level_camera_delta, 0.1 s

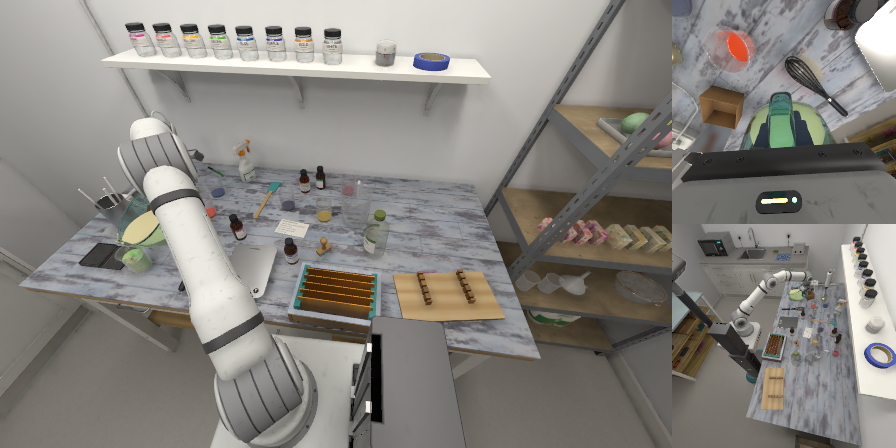R -535 565 642, -16 98 -13, 69 2 -73, 23. Base. Head -84 47. Camera 757, 0 73 68, 100 0 0

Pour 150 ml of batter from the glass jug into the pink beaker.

R501494499497500504477 B500500500
